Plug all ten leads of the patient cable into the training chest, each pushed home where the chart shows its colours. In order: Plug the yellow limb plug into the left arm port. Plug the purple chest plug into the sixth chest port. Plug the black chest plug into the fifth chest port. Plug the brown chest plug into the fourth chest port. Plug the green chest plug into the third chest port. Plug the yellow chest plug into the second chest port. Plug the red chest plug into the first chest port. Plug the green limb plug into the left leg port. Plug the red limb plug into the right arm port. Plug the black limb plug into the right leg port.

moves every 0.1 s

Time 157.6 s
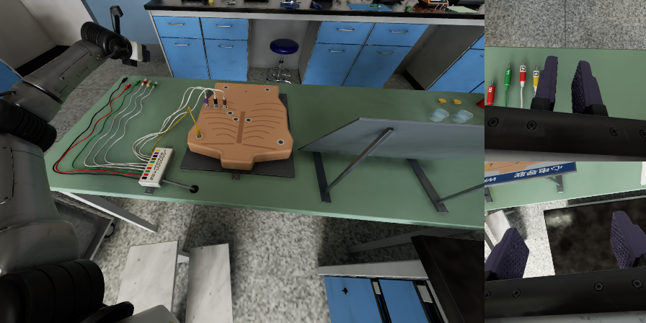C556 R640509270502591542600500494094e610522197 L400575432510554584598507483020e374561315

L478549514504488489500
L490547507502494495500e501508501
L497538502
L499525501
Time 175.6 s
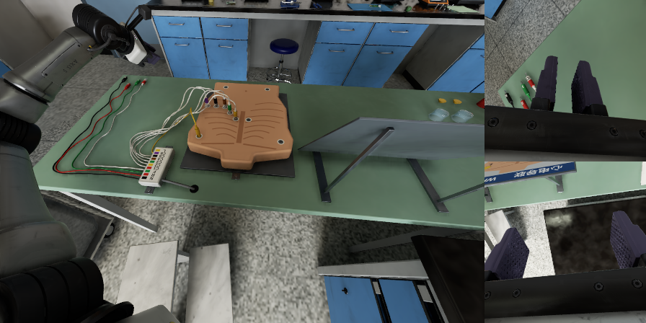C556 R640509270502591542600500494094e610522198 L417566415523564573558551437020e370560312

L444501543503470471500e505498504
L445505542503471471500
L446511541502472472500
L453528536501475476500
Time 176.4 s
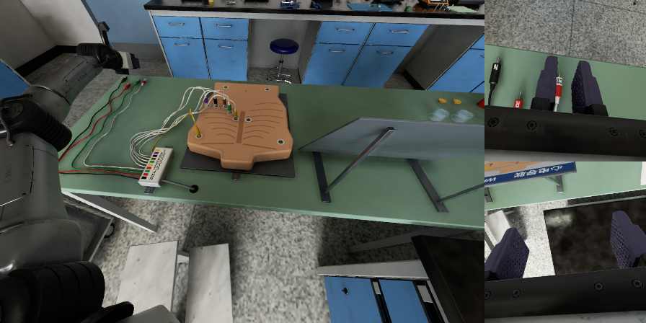C556 R640509270502591542600500494094e610522198 L382586441508550586600500491020e379565319

L499528502
L501514501
hold
L501501500
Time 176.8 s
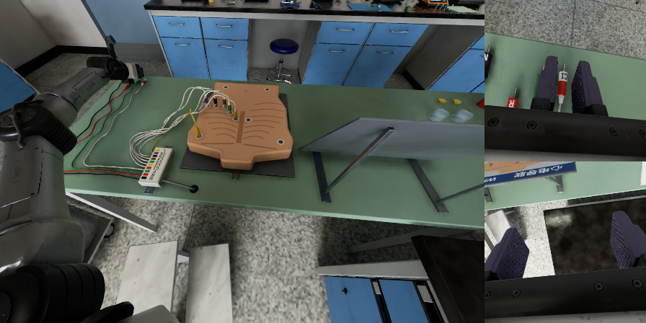C556 R640509270502591542600500494094e610522198 L381594441508550586600500491020e379568320

hold
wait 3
L501500500
hold
hold
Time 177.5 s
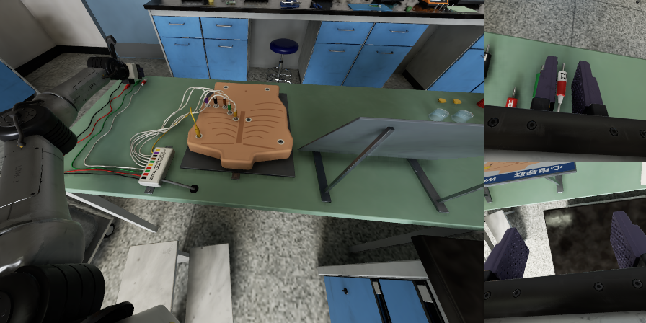C556 R640509270502591542600500494094e610522198 L382594441508550586600500491020e380568320

hold
L501508500
L501516500500499500500
L502520499
L502517499
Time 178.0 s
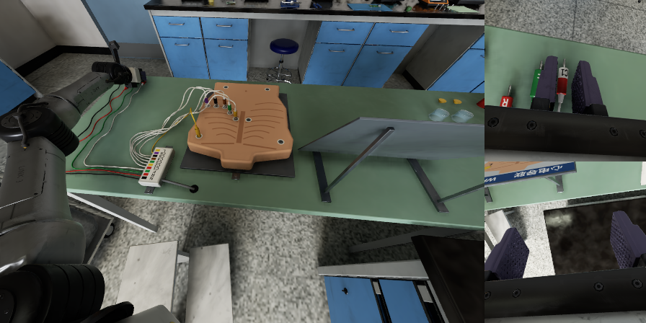C556 R640509270502591542600500494094e610522198 L382599441507550586600500492020e380569320

L501512499
L500506500500500500480
L499503500
hold
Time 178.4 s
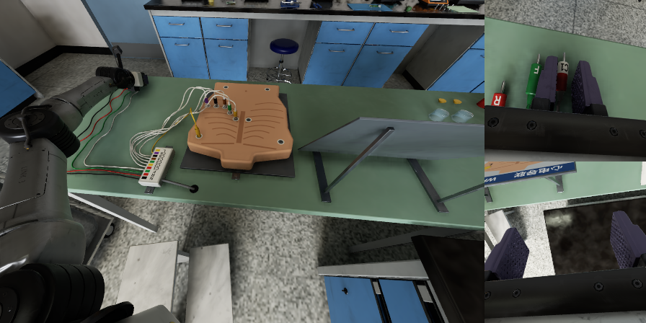C556 R640509270502591542600500494094e610522198 L383602441507550586600500492016e380570320

hold
hold
hold
L499500500
L500488499
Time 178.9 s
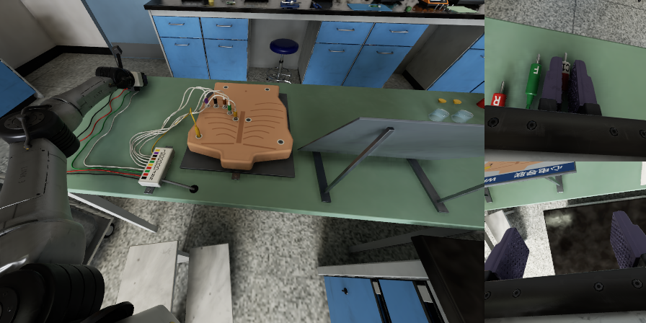C556 R640509270502591542600500494094e610522198 L382602441507550586600500492011e380570320

L502472498
L507453496500501501500
L512442494499503503500
L521440487498507507500e492478493
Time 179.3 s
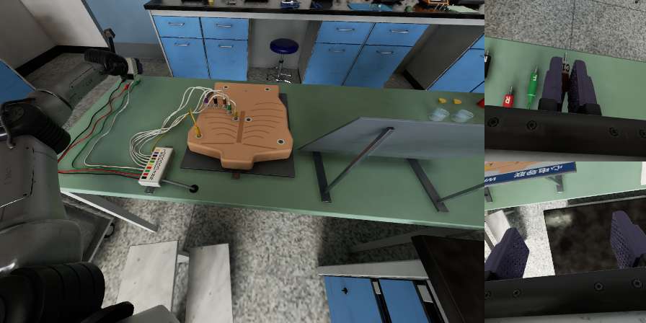C556 R640509270502591542600500494094e610522198 L385585439507551586599502490011e377565318

L530448481498511511500
L541460473497516516500
L549473468496521521500
L555484465495524524500
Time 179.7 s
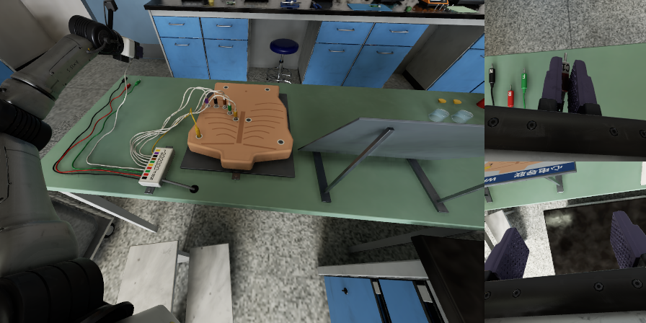C556 R640509270502591542600500494094e610522198 L401568429513556581592523469011e373559314

L557493464495525525500
L558499463495526526500
L557502462494527526500e506491504
L557502462494527526500e510487506
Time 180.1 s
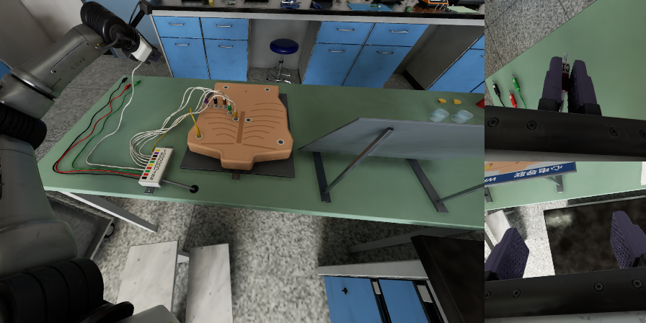C556 R640509270502591542600500494094e610522198 L423566414518567572562548439011e373557314

L557501462494526526500
L558501462494526526500
L557501462494526526500
L556501463494526526500
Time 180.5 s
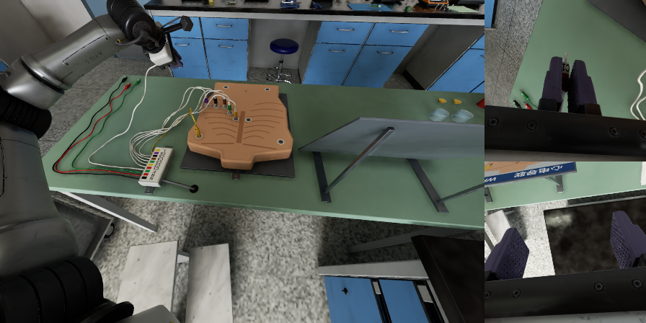C556 R640509270502591542600500494094e610522198 L446565398515579560516558420011e380551318

L556501462494526526500e533478515
L556500463494526526500e537475514
L555500463495526526500e542475514
L555500463495526526500e546475512
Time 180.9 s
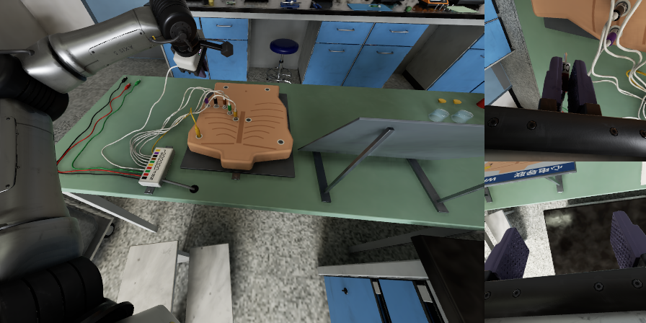C556 R640509270502591542600500494094e610522198 L469566383504586550465548420011e395542324

L554499463495525526500
L554499463495525526500
L554501464494525525500
L552510465494524524500
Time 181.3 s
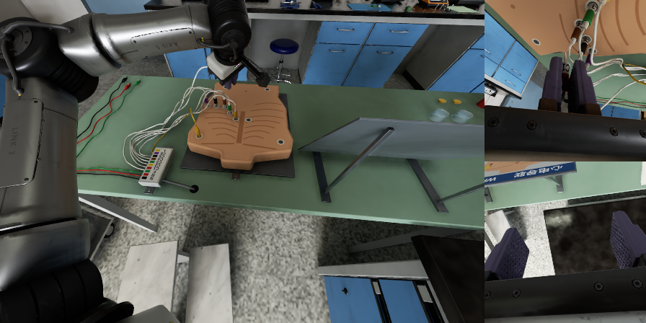C556 R640509270502591542600500494094e610522198 L491565368489588545425522438011e417533328

L546521469496522522500
L531534479497515516500
L517539488498508509500
L505535496499503503500e508510504
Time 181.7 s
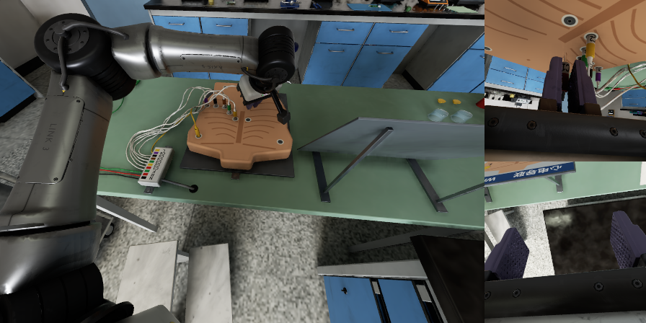C556 R640509270502591542600500494094e610522198 L505577358478586545410500456011e434534329

L501524499
L500512500
hold
hold
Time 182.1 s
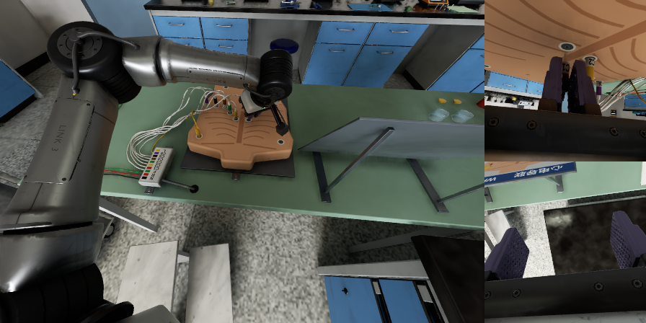C556 R640509270502591542600500494094e610522198 L505584358478586545410500457011e434536330

hold
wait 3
L499500500
hold
hold
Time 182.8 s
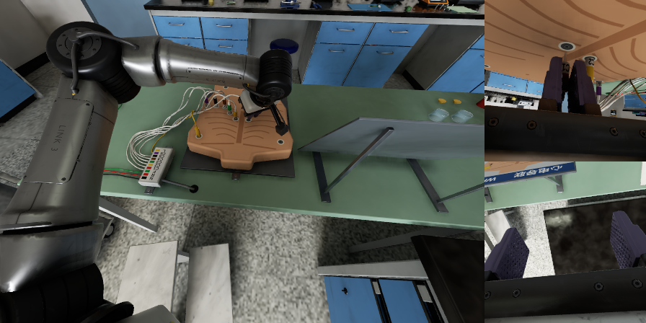C556 R640509270502591542600500494094e610522198 L505584358478586545410500457011e434536330

hold
L500501500
L500503500
L500506500
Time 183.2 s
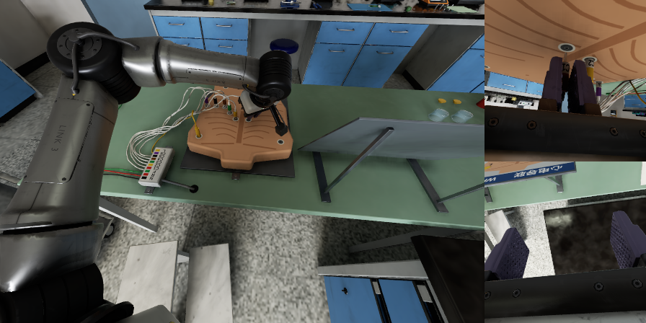C556 R640509270502591542600500494094e610522198 L505585358478586545410500457011e434536330

L500508500
L500509500
L500509499
L500510499
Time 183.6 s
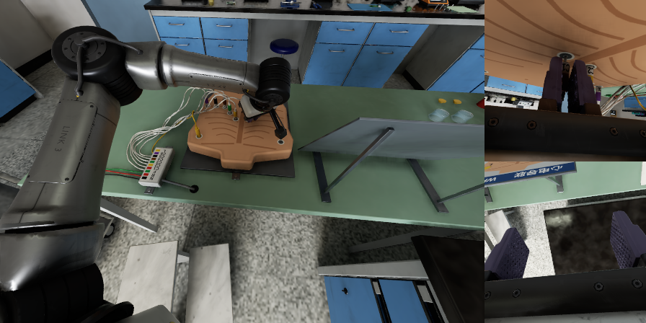C556 R640509270502591542600500494094e610522198 L505588358478586546410500456011e434537331

L500512499
L500511499
L500513499
hold
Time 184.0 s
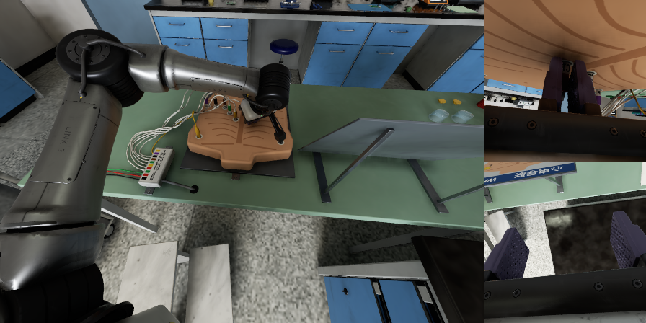C556 R640509270502591542600500494094e610522197 L505590358478586546410500456011e435538331

hold
L500505499498500500510
L500502499498500500509
L500501499
L500499499
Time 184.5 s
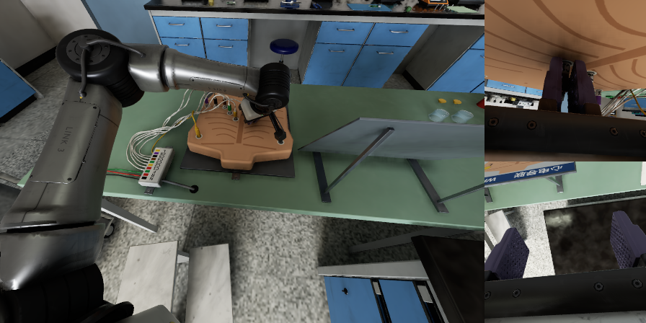C556 R640509270502591542600500494094e610522198 L505590358478586546410500456014e435538331

L501485497
L502466495500500499500
L500448494501498498500
L493442498501495495500
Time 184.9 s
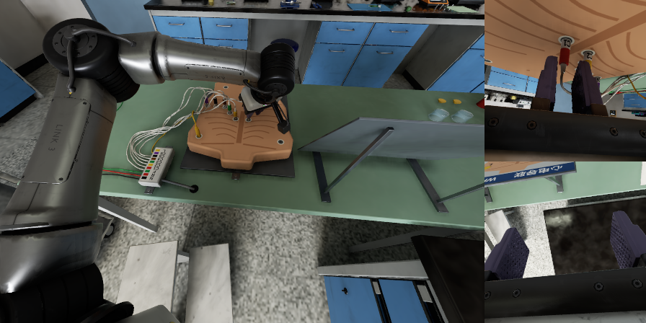C556 R640509270502591542600500494094e610522198 L505578356478586545410501456020e434533329

L474455511502488487500
L455476526503481480500e446502496
L442493535504476476500e435513496
L441500537504475475500
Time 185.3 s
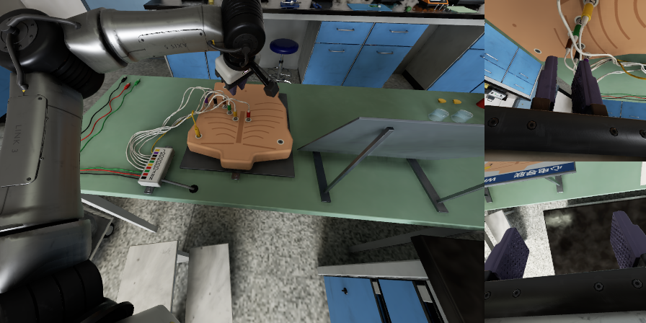C556 R640509270502591542600500494094e610522198 L490565364489589545426523436020e415532327

L442502538504476475500
L444502538504476475500
L443502538504476475500
L442501538504476476500e455523484
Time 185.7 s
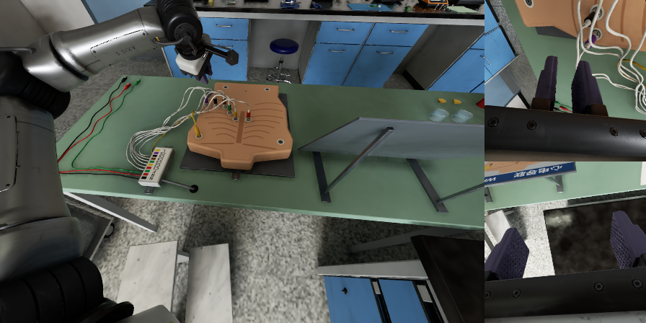C556 R640509270502591542600500494094e610522198 L466566380505587549465547419020e392544323

L441501538504476476500e459521482
L442500538505476476500
L442501539505476475500
L442501539504476475500
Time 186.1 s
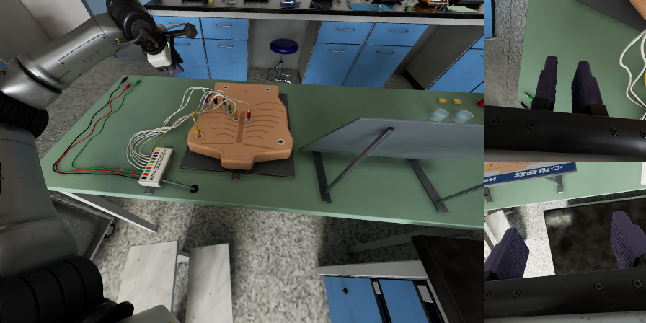C556 R640509270502591542600500494094e610522198 L442566396517580558513556418020e377552316

L441501539504476475500
L441500539505476476500
L441500539505476476500
L441500539504476475500e494504495
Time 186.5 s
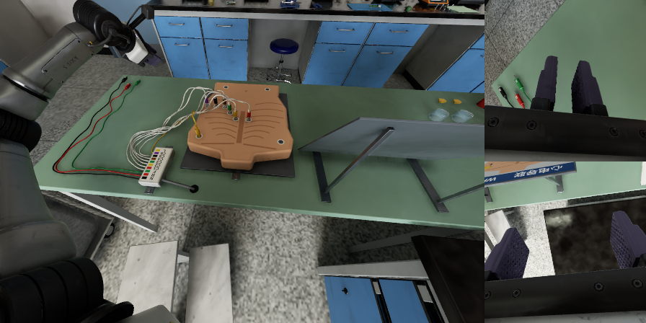C556 R640509270502591542600500494094e610522198 L418566412521570569557548433020e371558312

L441500539504475475500
L441499539505475476500
L441504538505476476500
L443511537505477477500
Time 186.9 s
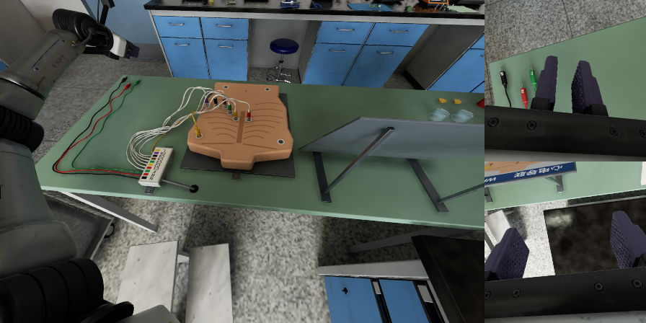C556 R640509270502591542600500494094e610522198 L393567428518558579589524462020e372559313

L449527533504479479500
L459540528503483483500
L473550518502489489500
L487550509501494495500
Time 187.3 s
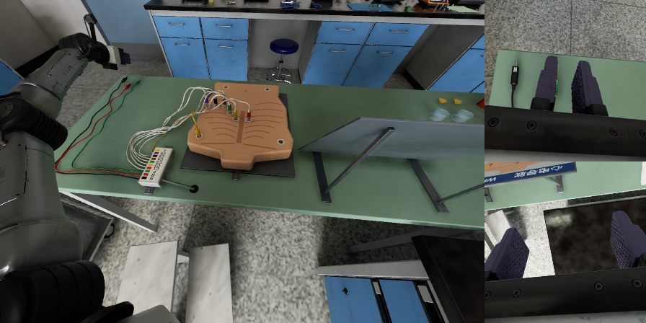C556 R640509270502591542600500494094e610522198 L375581439512551585599501485020e379564319

L496542503
L500529501
L500515501
hold
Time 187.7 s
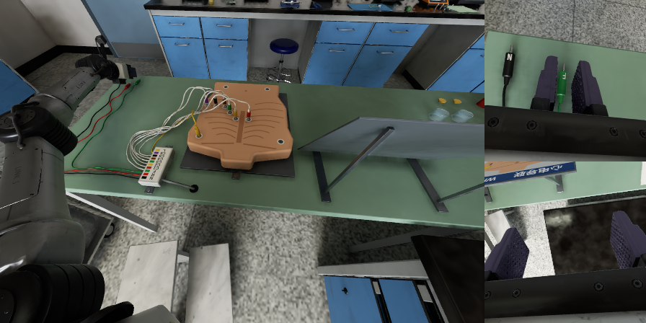C556 R640509270502591542600500494094e610522198 L374594440511550586599500487020e379568319

L501500500500500500500
hold
L500500500
hold
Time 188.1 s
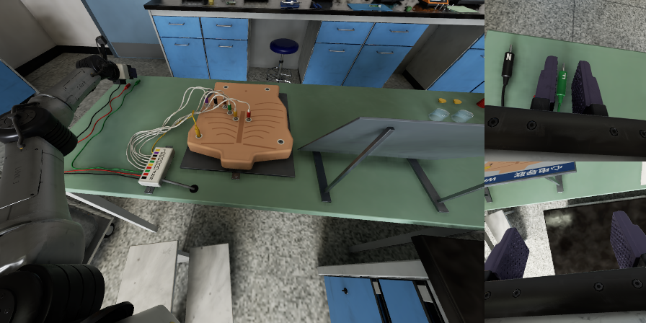C556 R640509270502591542600500494094e610522198 L374594440511550586599500487020e379568319

hold
L501508500
L502516499
L503519499
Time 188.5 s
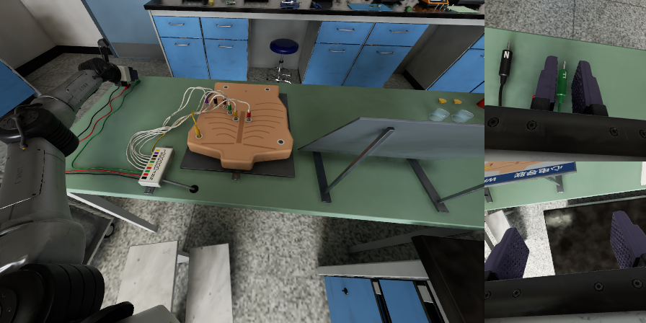C556 R640509270502591542600500494094e610522198 L374597440511550586599500487020e379570319

L502517499
L501512500
L501507500500499500480
hold
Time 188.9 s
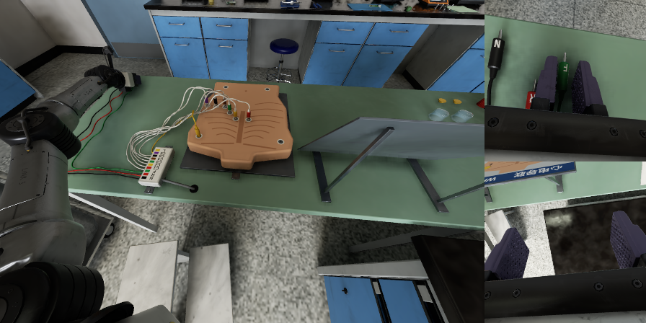C556 R640509270502591542600500494094e610522198 L375602440510550586599500488020e379571319

L500503500500500500500
hold
hold
hold
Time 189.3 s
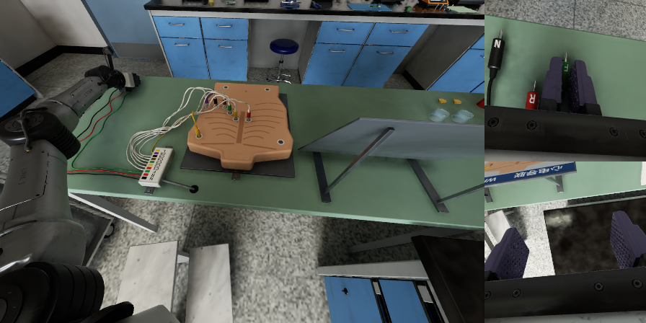C556 R640509270502591542600500494094e610522198 L375602440510550586599500488011e379571319

L501500500
L502487500
L504470499
L508451498500502502500e495478495
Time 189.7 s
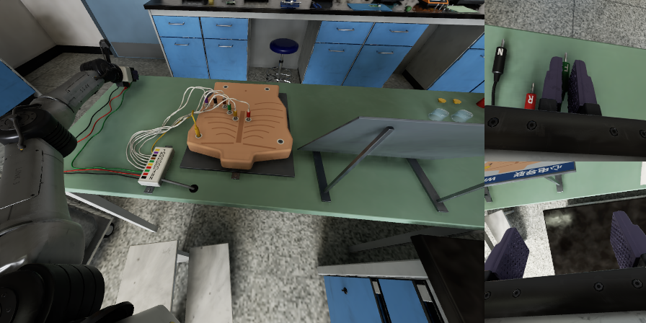C556 R640509270502591542600500494094e610522198 L376594440510550586599500488011e378569319

L514441496499505505500e496474496
L526440493498510510500
L539447490497516517500
L551460486497523523500
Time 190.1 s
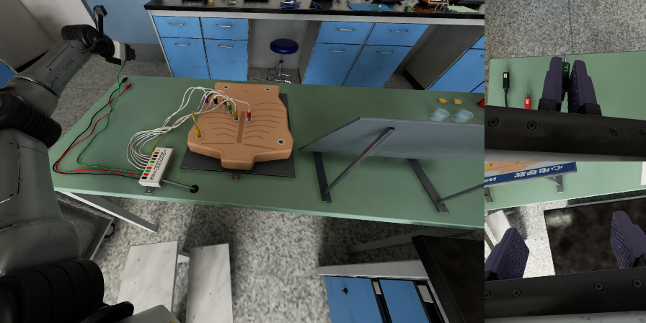C556 R640509270502591542600500494094e610522198 L388571436515555582594518471011e378560318

L557474484496528528500
L559487483496530530500
L559495483495530530500
L559499482495530530500
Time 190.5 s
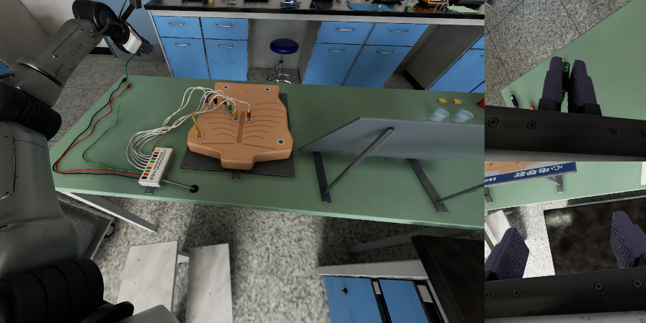C556 R640509270502591542600500494094e610522198 L412566429521568570560548436011e381555319

L559501482495531531500e521485511
L558501482495530531500e525483512
L557499483495530530500e529483512
L556500483495530530500e533484513
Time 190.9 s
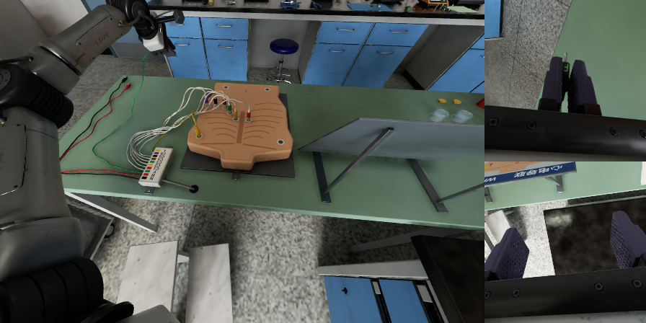C556 R640509270502591542600500494094e610522198 L435566422516581557503557418011e391549324

L556499483495530530500e537483512
L556499483495530531500
L555499483495530531500
L555499484496529530500
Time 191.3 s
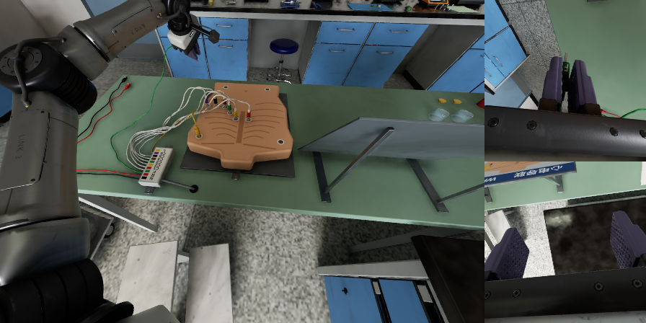C556 R640509270502591542600500494094e610522198 L458565415501588548446541426011e407542328

L555500484496529530500
L554508484495529530500
L550519485495528529500
L537532489497520521500
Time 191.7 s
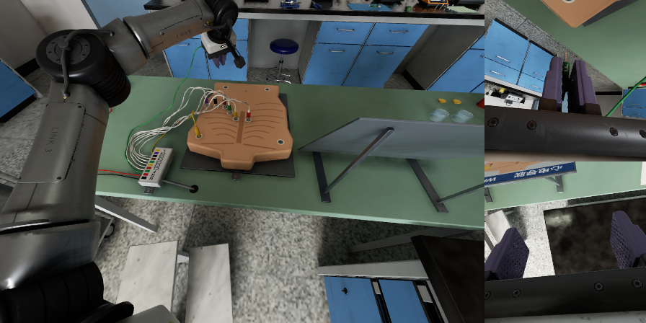C556 R640509270502591542600500494094e610522198 L479570408483587545411506454011e427539331

L522540494498512512500
L508536498499505505500
L502526499
L499513500
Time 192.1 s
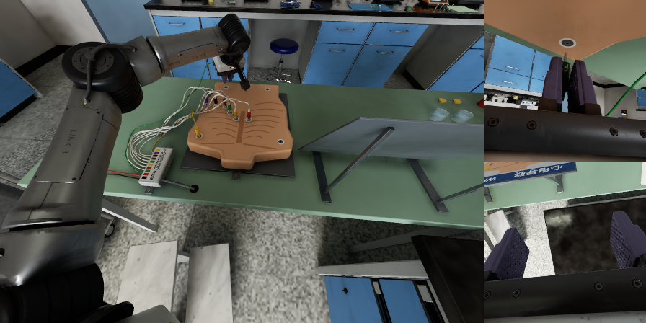C556 R640509270502591542600500494094e610522198 L483584407479586546408499460011e431543333

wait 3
L500500500
hold
hold
L500501500
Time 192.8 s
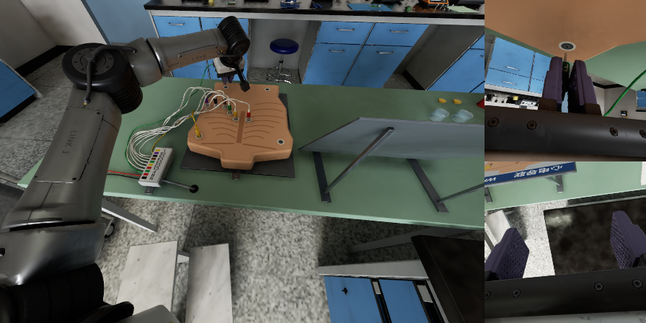C556 R640509270502591542600500494094e610522198 L483584407480587546408500460011e430544333

L500503500
L500506500
L500508499e499500500
L500509499e499500500
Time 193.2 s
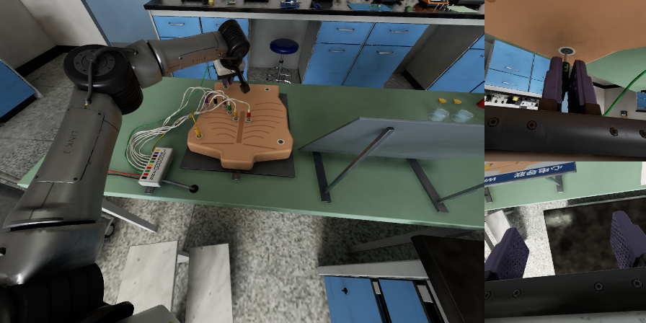C556 R640509270502591542600500494094e610522198 L483586407480587546408499460011e430545333

L500509499
L500511499500501500500
L500513499
L500513498
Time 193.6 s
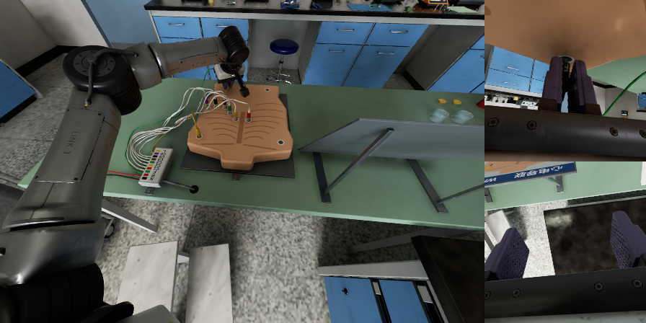C556 R640509270502591542600500494094e610523197 L483588407480586547408500461011e430545333

L500514498
L500513498
hold
hold
L500506498498500500510
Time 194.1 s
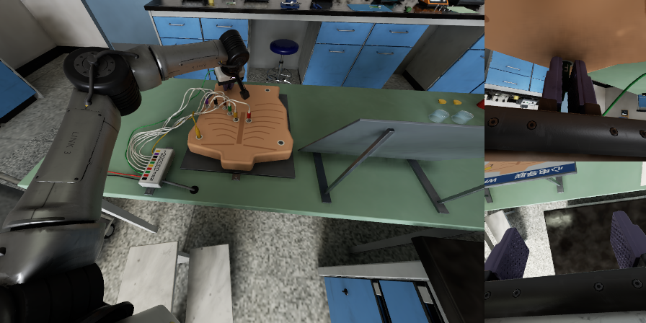C556 R640509270502591542600500494094e610523197 L483590407480586548408500461011e429546333

L500502499498500500509
L500501499
L500499498
L501484497
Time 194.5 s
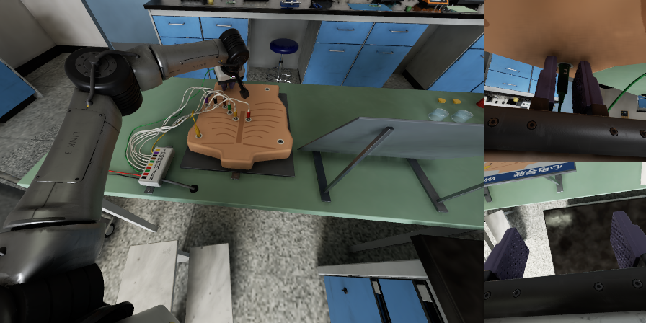C556 R640509270502591542600500494094e610522198 L483590407480586546408499461020e430546333

L502466496500500499500
L499449493500498497500
L492443492501494494500
L471455499502484485500
